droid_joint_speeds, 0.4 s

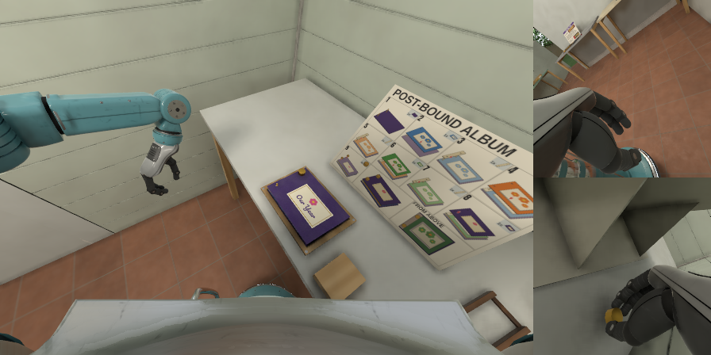R joints 71 79 -93 49 150 -57 -113, 427 -630 873, 19 -14 -97, 61 80 0, 18, tips 15 31 124, 24 63 125, 6 64 125. L joints 97 38 -107 87 102 -108 -162, 431 287 928, 0 0 -100, 86 -52 0, 33, tips 15 -23 124, 24 -70 125, 7 -71 126. Torso joints 315. Base. Head 0 54. Camera 138 0 1361, 58 0 -81, 0 -100 0

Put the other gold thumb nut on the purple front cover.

[0.06, 0.45, 0.09, 0.33, -0.12, -0.16, 0.05, 0.97, 0.000, 0.000, 0.000, 0.000, 0.000, 0.000, 0.000, 0.000, 0.000, 0.00, 0.00, 0.00, 0.00, 0.00, 0.00, 0.00, 0.66, 0.000, 0.000, 0.000, 0.000, 0.000, 0.000, 0.000, 0.000, 0.000, 0.000, 0.000, 0.000, 0.000, 0.00, 0.00]
